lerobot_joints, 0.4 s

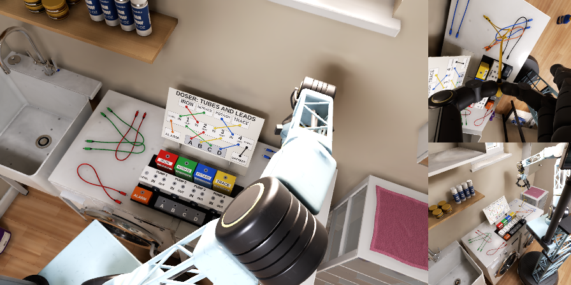R joints 40 34 47 99 151 -65 -23, 695 -73 484, -8 -4 -100, -75 -65 9, 3, tips 0 -15 158, 30 95 176, 0 12 161, -30 95 176. Torso joints 768. Base. Camera 169 -161 1401, 39 28 -88, 64 -76 5
{"j1.pos": 39.5, "j2.pos": 33.6, "j3.pos": 47.2, "j4.pos": 98.8, "j5.pos": 151.3, "j6.pos": -65.3, "j7.pos": -23.3, "grip.pos": 2, "thumb_x.pos": 0.0, "thumb_y.pos": -14.9, "thumb_z.pos": 158.3, "index_x.pos": 30.3, "index_y.pos": 94.9, "index_z.pos": 176.2, "middle_x.pos": 0.0, "middle_y.pos": 11.7, "middle_z.pos": 160.8, "ring_x.pos": -30.3, "ring_y.pos": 95.1, "ring_z.pos": 176.4, "t1.pos": 767.6, "forward.pos": 0.0, "left.pos": 0.0, "turn_left.pos": 0.0}

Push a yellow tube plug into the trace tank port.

{"j1.pos": 41.9, "j2.pos": 32.7, "j3.pos": 52.8, "j4.pos": 92.9, "j5.pos": 151.8, "j6.pos": -73.9, "j7.pos": -25.8, "grip.pos": 0, "thumb_x.pos": 0.0, "thumb_y.pos": -0.1, "thumb_z.pos": 148.2, "index_x.pos": 30.3, "index_y.pos": 95.0, "index_z.pos": 176.1, "middle_x.pos": 0.0, "middle_y.pos": -12.3, "middle_z.pos": 143.6, "ring_x.pos": -30.3, "ring_y.pos": 95.8, "ring_z.pos": 175.6, "t1.pos": 767.0, "forward.pos": 0.1, "left.pos": 0.0, "turn_left.pos": 0.0}
